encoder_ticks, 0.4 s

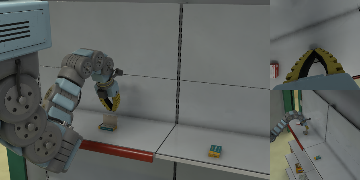R joints 20 17 -34 21 -57 -38 -6, 773 73 79, 40 -2 -92, -6 -100 0, 0. Torso joints 528. Base. Camera -397 -503 564, 88 36 -30, 38 -93 0
2279,2242,1666,2287,1402,1612,1979,0,528,0,0,2048

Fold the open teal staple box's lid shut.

2266,2244,1678,2286,1418,1611,1992,0,528,0,0,2048
